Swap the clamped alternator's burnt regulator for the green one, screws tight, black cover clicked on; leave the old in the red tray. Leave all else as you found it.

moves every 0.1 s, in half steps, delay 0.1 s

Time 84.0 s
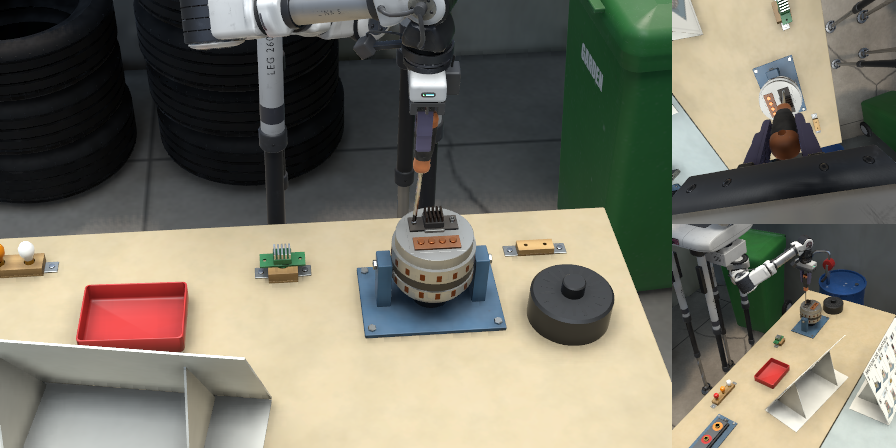C541 R531735563500600500491500600031e455709602

R497504506500384500500e493502505
R497504504500384500500e495500505
R495504503500382500500e494508501
R496504501500382500500e493504503
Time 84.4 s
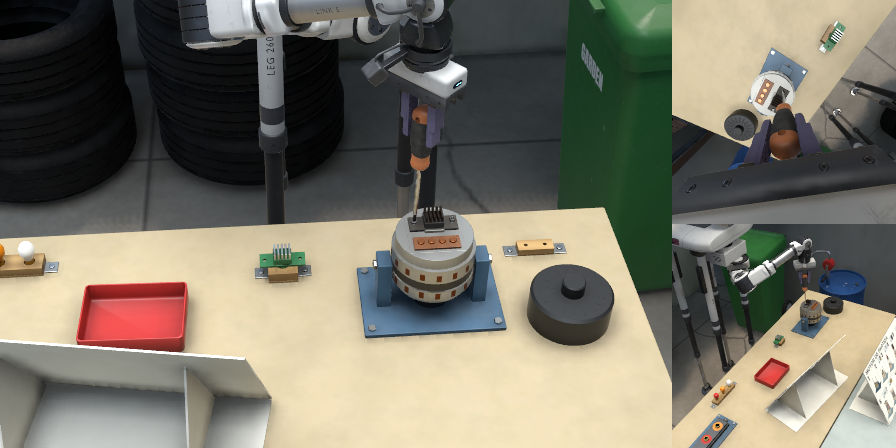C541 R530735564500600500420500560031e454708603

R494504501500382500500e493504503
R494504499500382500500e495502503
R494504499500382500500e496512497
R494504497500390500500e496508499
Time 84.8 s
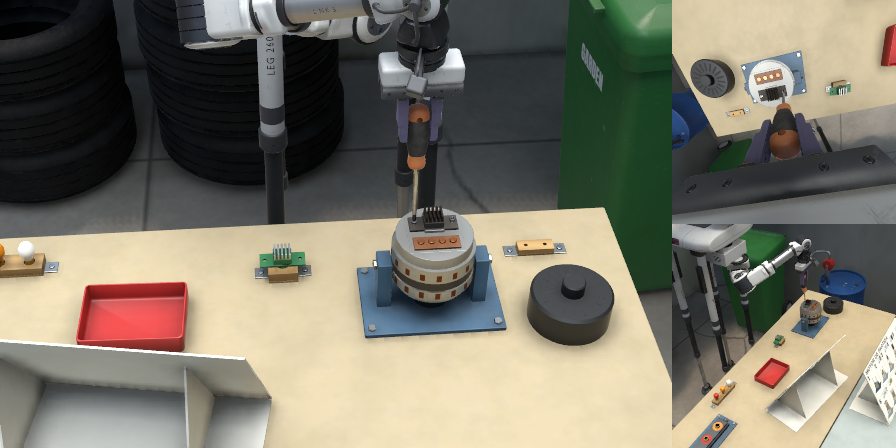C541 R529735564500600500402500480031e453709603

R496504497500430500500
R498504498500472500500
Re500498502
hold
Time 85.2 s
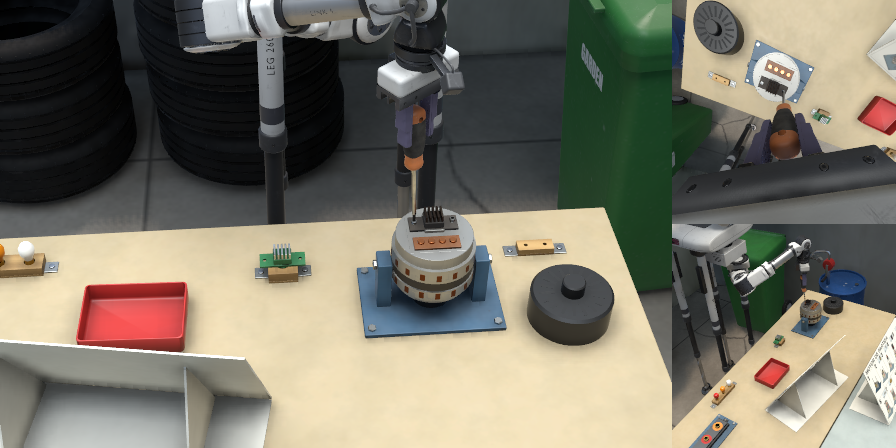C541 R528735564500600500424500434031e453710603

R500504500
R500502500
R500494500
R500486500500508500500
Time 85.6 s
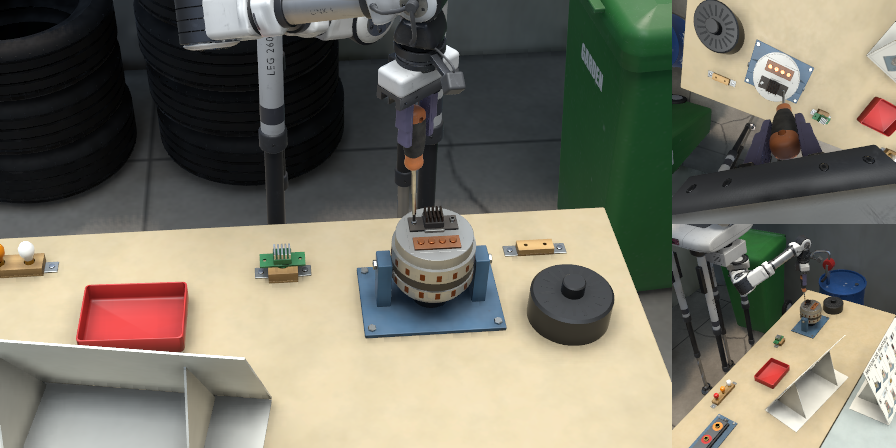C541 R528735564500600500425500434031e453710603

R504486503500548500500e502470514
R506494503500592500500e502452527
R506500503500616500500e503446533
R506500501500622498500e503470517
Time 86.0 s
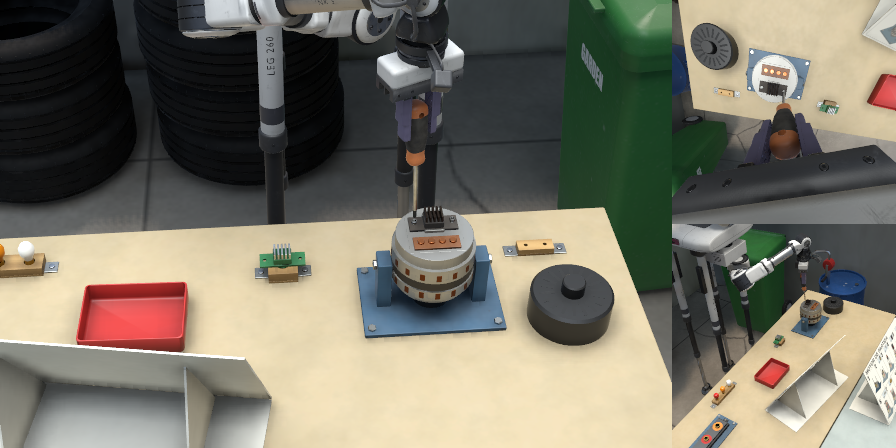C541 R529733564500600500407500463031e453704606

R506500499500622498500e506488503
R507500497500622498500e506494499
R507500497502622500500e507498495
R505498495502620500500e505502493
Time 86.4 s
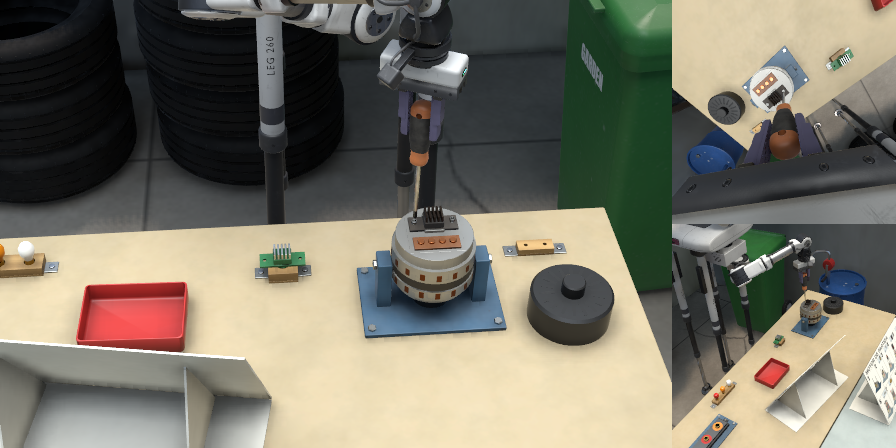C541 R530734564500600500412500548031e454700609

R503500494500620500500e505500497
R501500494500622500500e502500498
R501500494500622498500e503504494
R501500494500622498500e501502496
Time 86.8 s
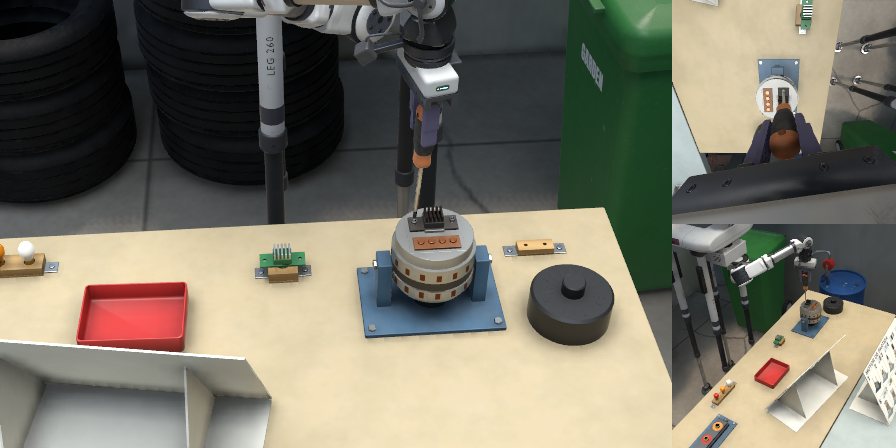C541 R531734563500600500481500598031e455699608

R499500494500622500500e502500498
R497498493500622500500e502498500
R495500495500622498500e499496504
R494500497500622498500e497498504
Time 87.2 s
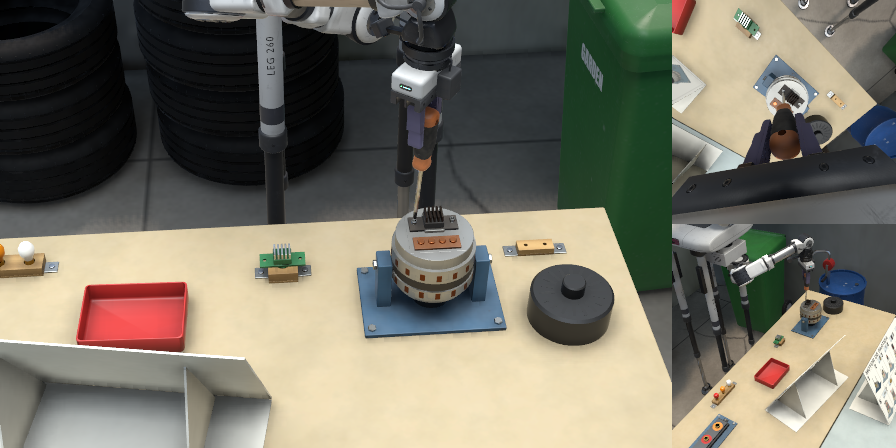C541 R531734561500600500564500577031e455700607

R494500499502622498500e496506499
R494500499502620500500e497498504
R494500501500620500500e497498506
R493498503500622500500e495502503
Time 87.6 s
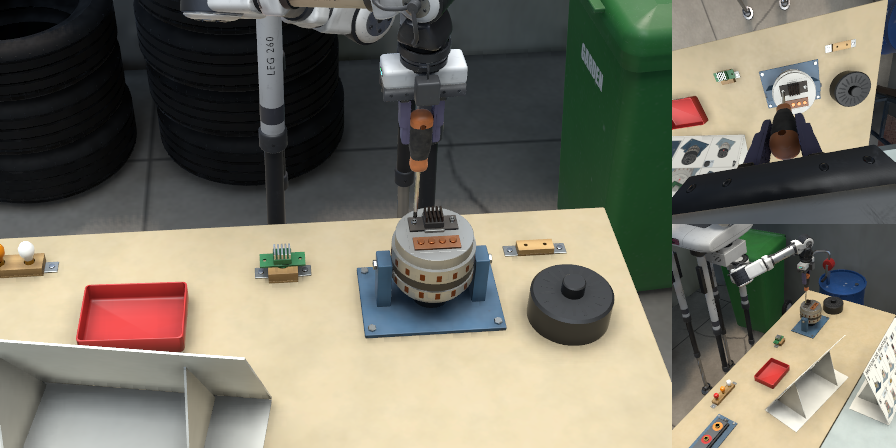C541 R529734561500600500600500500031e455699608

R493500503500622498500e493500505
R495502503500614498500e494504501
R497506504500574500500
R500512500
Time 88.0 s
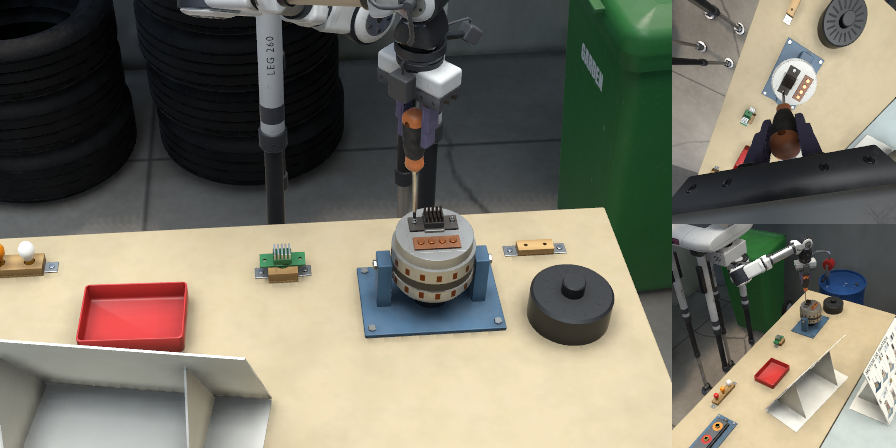C541 R528734561500600500565500424031e454700609

R500510500
R500506500500496500500
R500502498500474500500
R503504496500444500500
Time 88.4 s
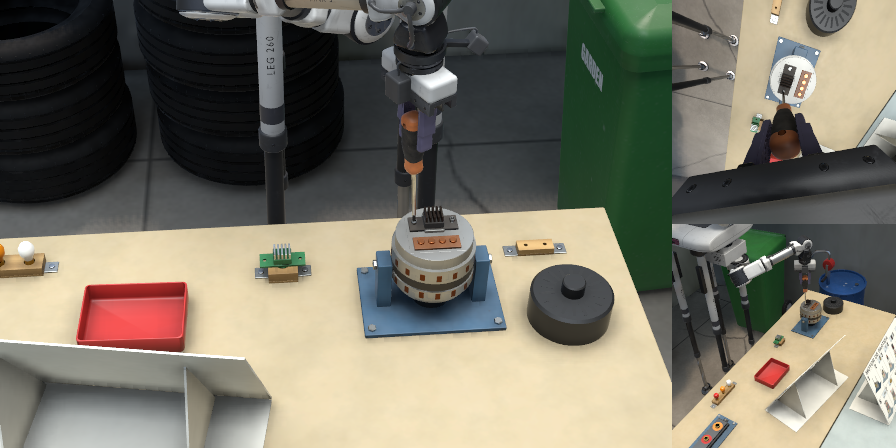C541 R528735562500600500556500417031e453700609

R503504496500416500500e503528480
R505504497500396500500e503532478
R505504497500386500500
R507504497500382500500e504520485
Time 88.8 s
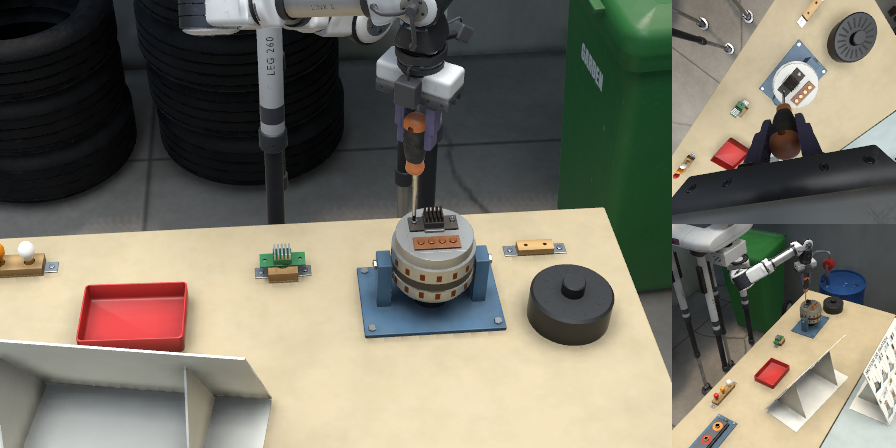C541 R529735561500600500591500458031e454706605

R506504499500382500500e503504494
R506504501498384500500e500498500
R506504503498384500500e501508494
R504504503500382500500e500504498
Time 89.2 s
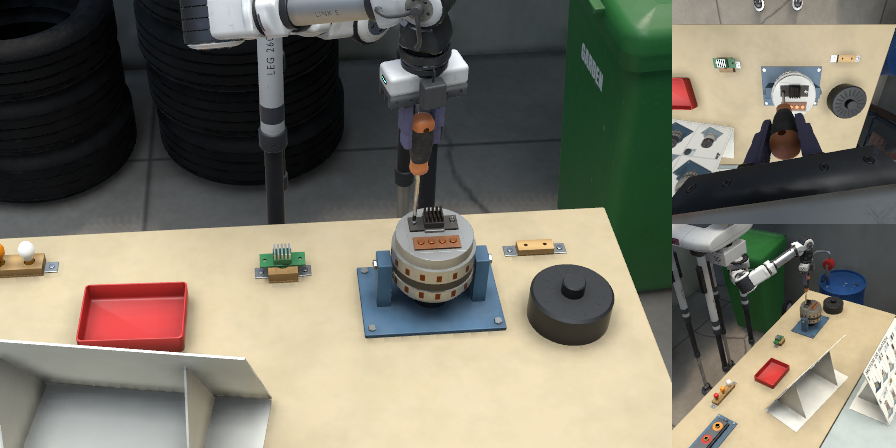C541 R530735561500600500592500539031e455708602

R504504503500382500500e500498502
R503504505500384500500e500502500
R503504505500384500500e498500502
R501504504500382500500e498502502
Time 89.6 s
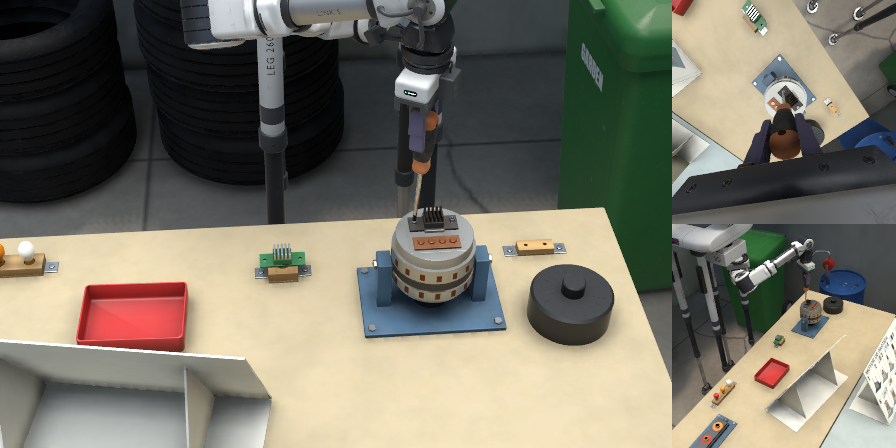C541 R531735562500600500532500595031e455709602

R499504506500382500500e495502503
R499504506498382500500e493500505
R497504506500384500500e493504503
R495504503500384500500e493502505
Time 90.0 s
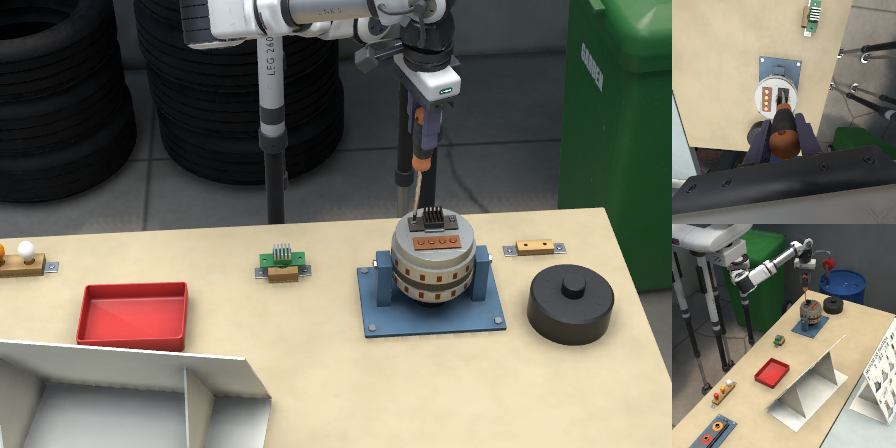C541 R531735563500600500451500587031e455708603

R495504503500384500500e493506503
R496504501500382500500e493504503
R494504501500382500500e495500505
R494504499500384500500e496506501
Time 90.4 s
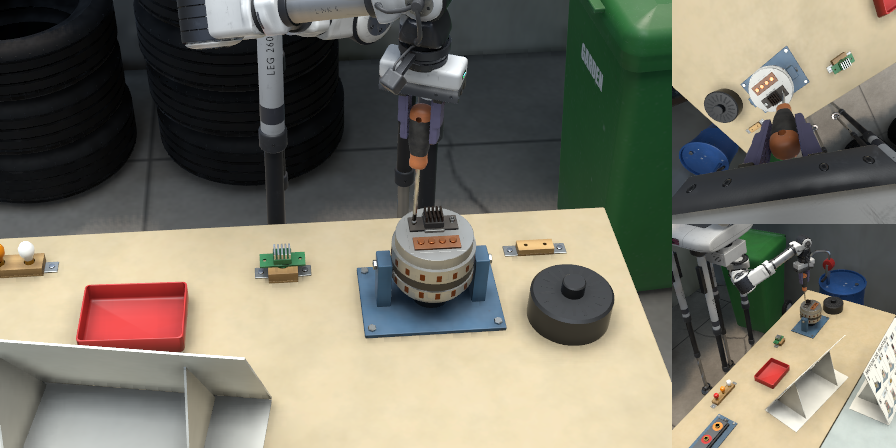C541 R530735564500600500402500522031e454709603

R494504499500384500500e495502503
R494504497500390500500e496510497
R496504497500430500500
R498504498500472500500
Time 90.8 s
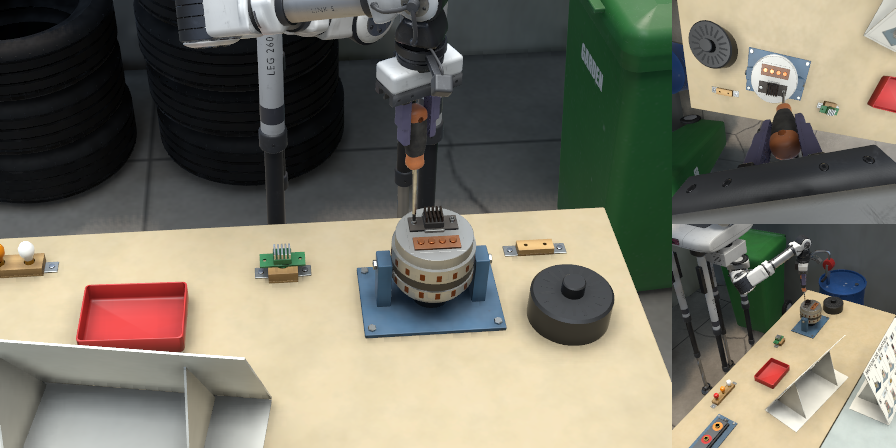C541 R528735564500600500417500444031e453709604

hold
hold
R500494500
R500486500500508500500
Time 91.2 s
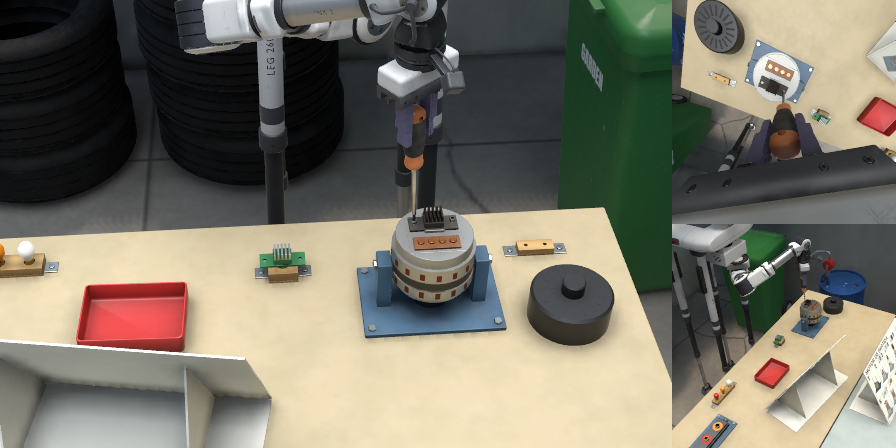C541 R528735564500600500425500434031e453711603

R504486501500548500500e504468515
R506494503500592500500e502452527
R506498503502616500500e503444533
R506500501502622498500
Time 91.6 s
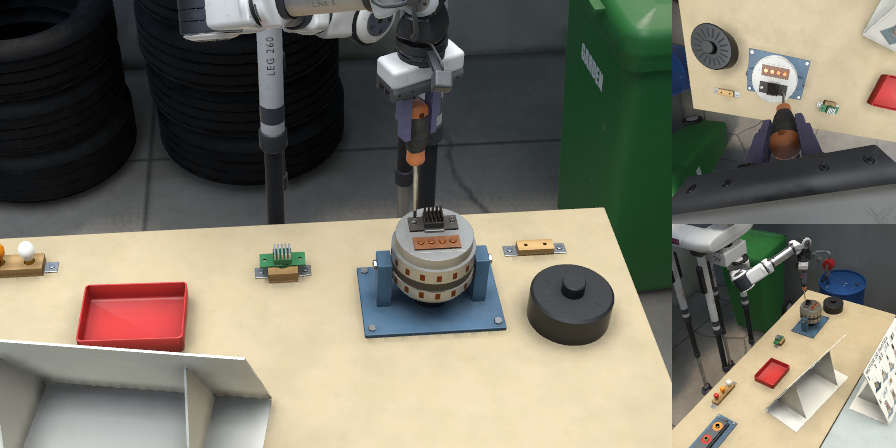C541 R529733564500600500407500463031e453705606

R506500499500622498500e504478511
R506500499500622500500e503500496
R507500497500622500500e504510488
R505500495500622500500e505500495
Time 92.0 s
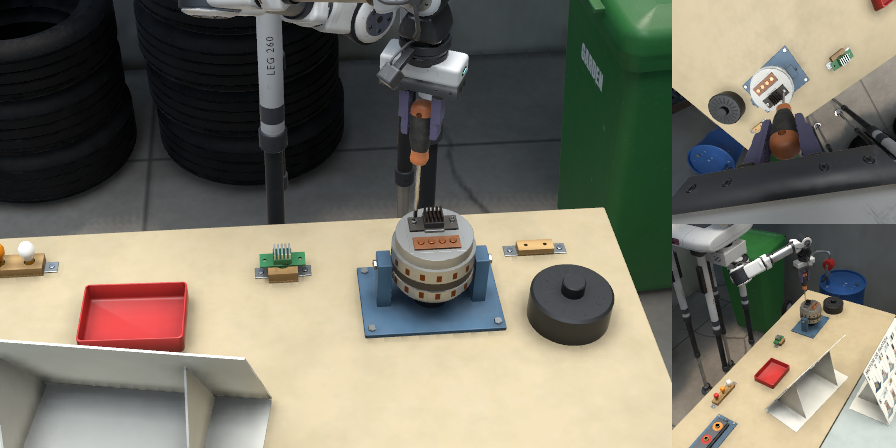C541 R530733564500600500412500548031e454699609

R503500494500620500500e504496499
R501500494500620498500e503502496
R501500494500622498500e503504494
R499500494502622498500e504498499
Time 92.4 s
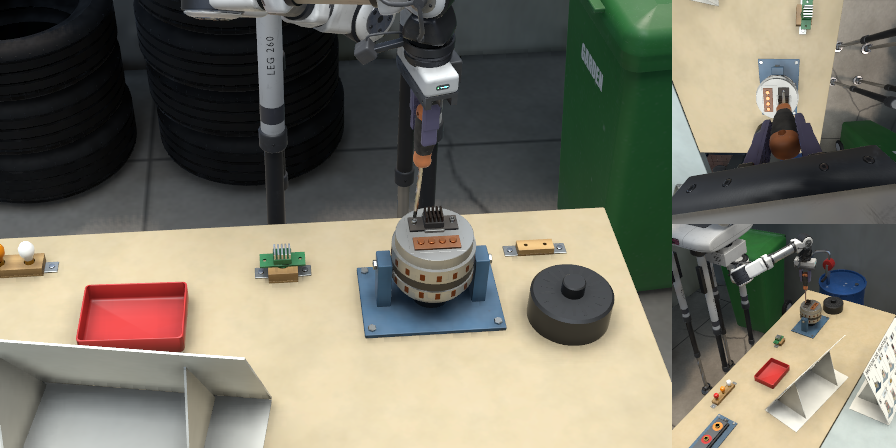C541 R531733563500600500480500598031e455700608

R499498494502622500500e503502496
R497498493500622500500e502498500
R497500495500622500500e499496504
R494500497500622498500e496502501
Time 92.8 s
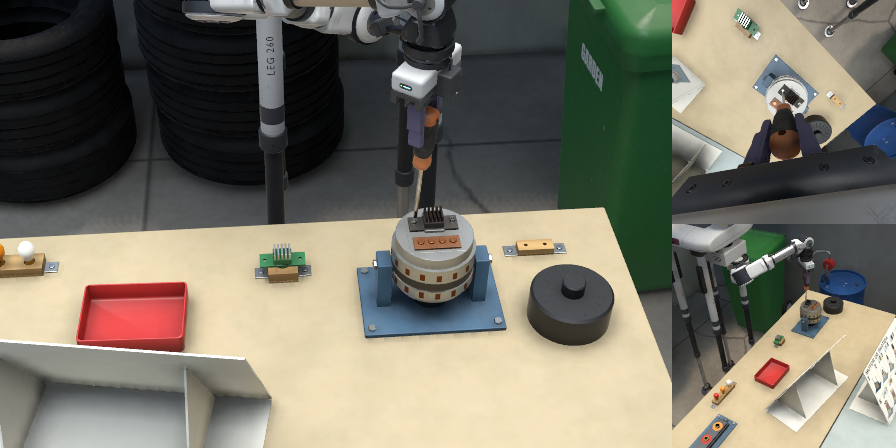C541 R531733561500600500564500577031e456700607

R494500499500622498500e496506499
R492500499500622500500e495498505
R494500501502622500500e497498506
R495498503500622498500e495498505
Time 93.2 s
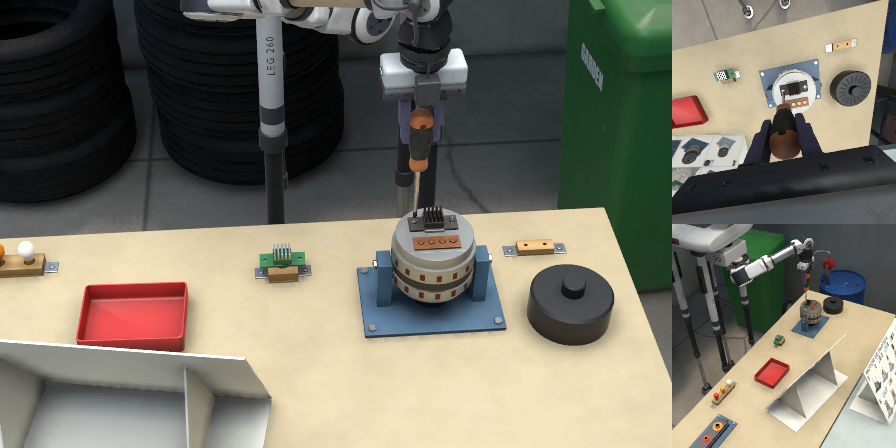C541 R529734561500600500600500500031e455700608

R493500503500622498500e495500505
R493502503500614500500e494508499
R497508504500572500500
R500512502500528500500e497512495
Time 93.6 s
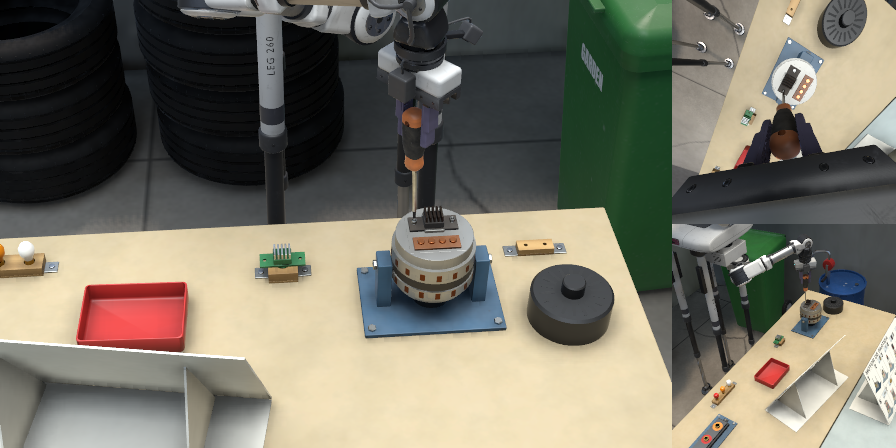C541 R528734561500600500565500424031e454700609

R500510500
R500504500500496500500
R500502498500472500500
R503504496500444500500e500518486
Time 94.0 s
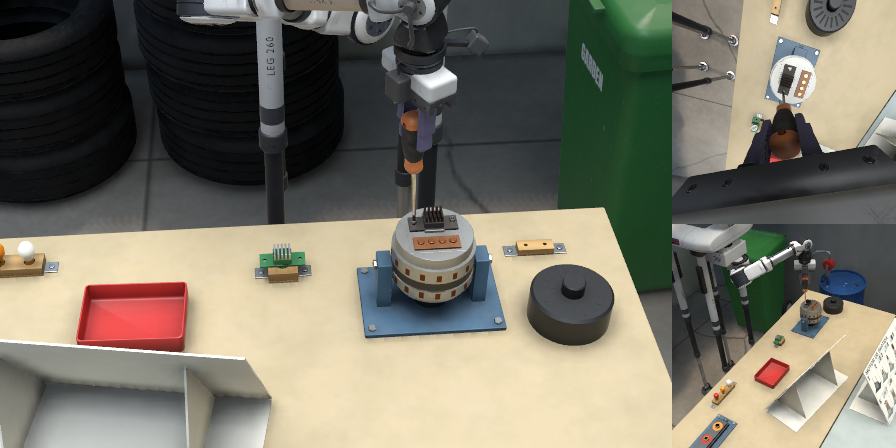C541 R528735562500600500556500417031e453702608

R503504496500414500500e503522482
R505502497500394500500
R507502497500384500500e505530479
R507502497500380500500e506514487
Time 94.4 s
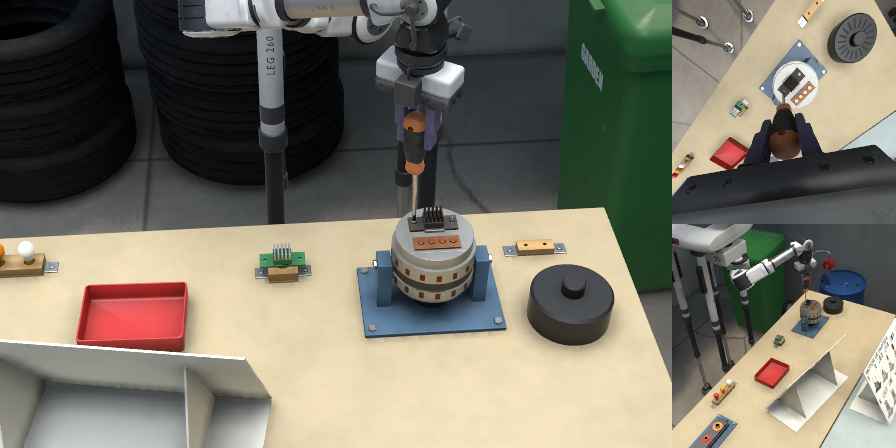C541 R529735561500600500591500459031e454707604

R506502499500380500500e502500498
R506502501498380500500e503504496
R506502503498382500500e500500500
R506502503500382500500e501508494
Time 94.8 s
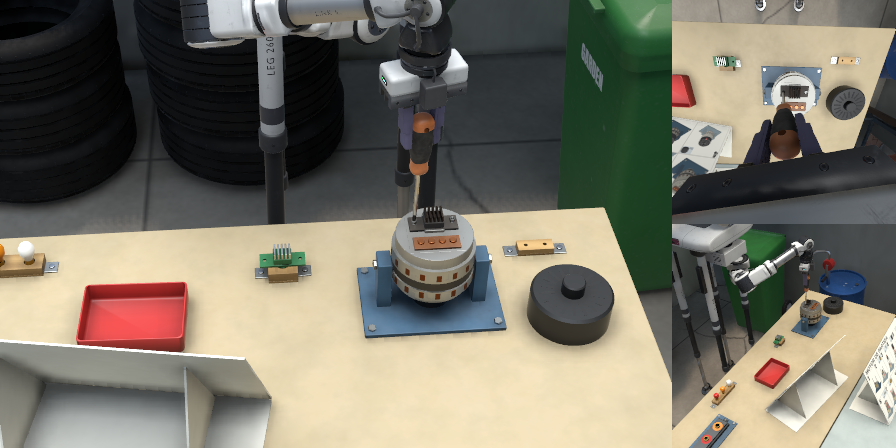C541 R530735561500600500591500542031e455708602

R503502505500382500500e500502498
R503502505500382500500e499494504
R501502506498382500500e498500502
R501502506498382500500e497498504
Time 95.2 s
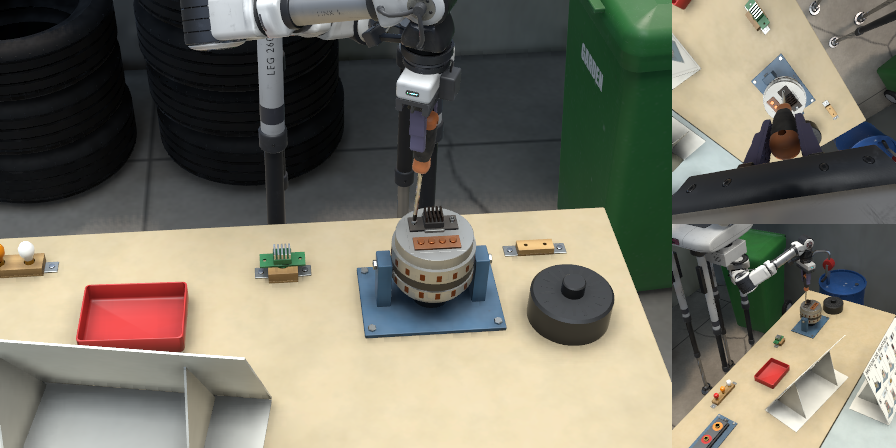C541 R531735562500600500527500596031e455708602

R499502506500382500500e498506500
R499502506500382500500e498502502
R497502506500382500500e496502501
R495502503500382500500e493502503
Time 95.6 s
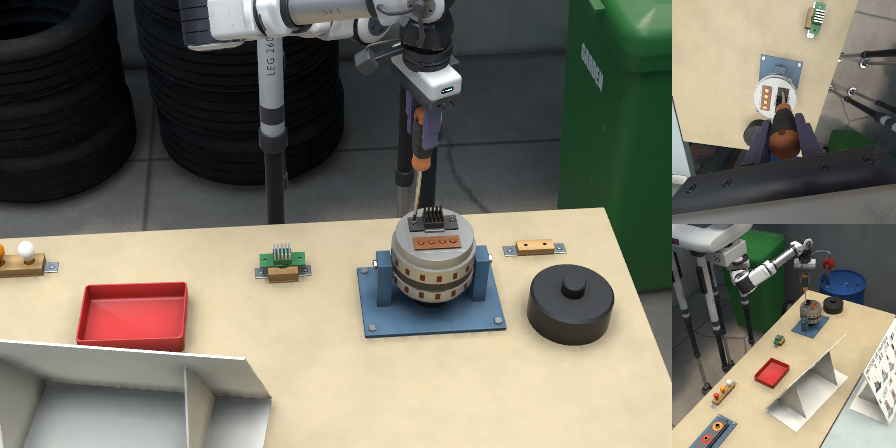C541 R531735563500600500445500584031e455709602

R495502503500382500500e495496507
R496502501500382500500e495502503
R494502501498380500500e496506501
R494502499500380500500e495498505
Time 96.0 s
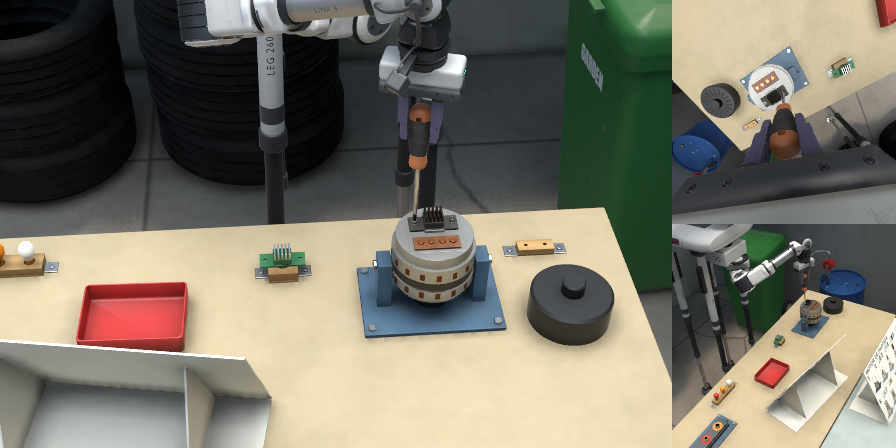C541 R529735564500600500401500514031e454708603

R494502497500382500500e496508499
R494502497500390500500
R496502497500430500500e500528486
R498502498500474500500
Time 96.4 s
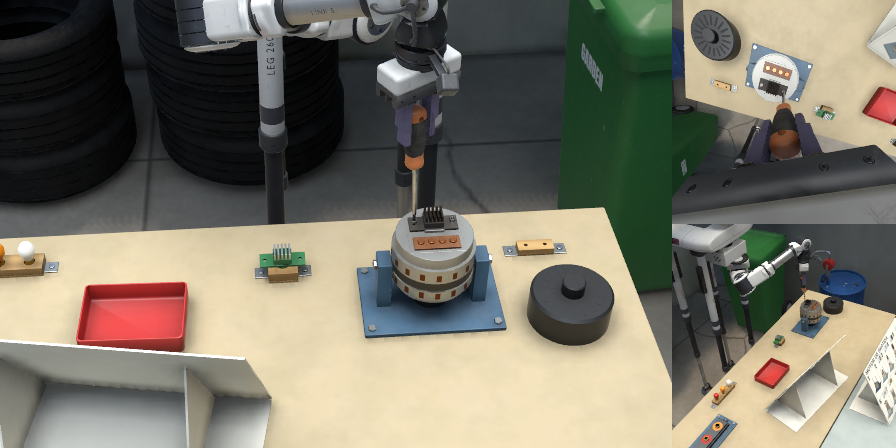C541 R528735564500600500424500435031e453711602

R500502500500496500500
hold
R500500500500500500506
R500494500
